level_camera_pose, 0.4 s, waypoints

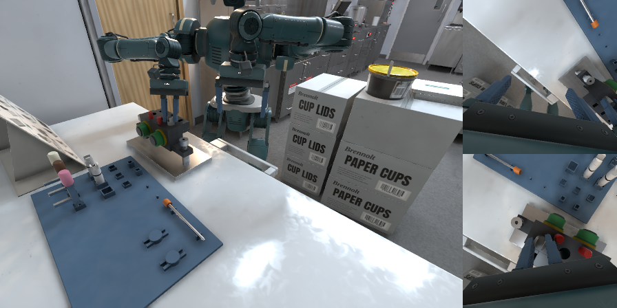R -192 338 698, -2 94 -33, -100 0 5, 22. L 32 264 605, 0 100 0, -98 0 21, 110. Base. Camera 498, 1 56 83, 100 -2 0
R452584425498594467400500505022 L508566401500600500402500521110 B500500500

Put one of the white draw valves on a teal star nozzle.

R452586425498594467400500505000
